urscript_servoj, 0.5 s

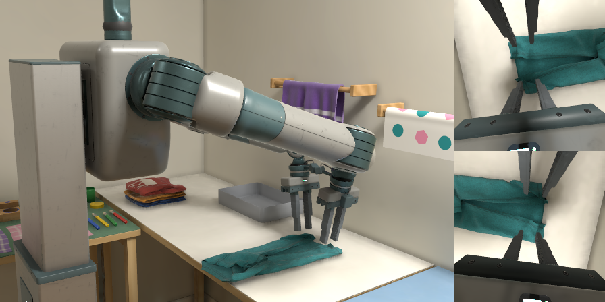R joints 71 16 -93 63 85 -69 -43, 697 -56 57, -3 17 -98, 100 0 -3, 34. L joints 70 17 -90 65 83 -70 -43, 696 63 58, -3 -18 -98, -100 0 3, 35. Torso joints 793. Base. Camera -386 -1113 631, 54 82 -20, 83 -55 1
servoj([1.2375, 0.2783, -1.6148, 1.1071, 1.4800, -1.2008, -0.7491]) # right
rq_move(187) # right
servoj([1.2202, 0.3007, -1.5777, 1.1297, 1.4540, -1.2145, -0.7473]) # left
rq_move(185) # left
set_torso([0.793])
set_base([0.000, 0.000, 0.0000])

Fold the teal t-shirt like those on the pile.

servoj([1.2390, 0.2069, -1.6022, 0.9496, 1.5225, -1.2496, -0.8403]) # right
rq_move(179) # right
servoj([1.2252, 0.2493, -1.5717, 1.0052, 1.4925, -1.2626, -0.8302]) # left
rq_move(179) # left
set_base([0.000, 0.000, 0.0006])
